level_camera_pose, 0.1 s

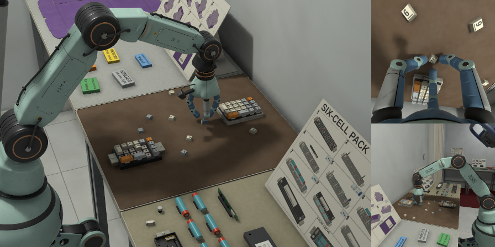R 67 1168 1576, 0 100 -1, -11 1 99, 28, tips 0 -22 147, 19 11 146, -19 11 146. Base. Camera 1199, 0 61 80, 100 -1 0
R517792644500600499489501599028t500500500i500500500m500500500 B500500500

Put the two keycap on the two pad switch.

R517795644500600499489501599028
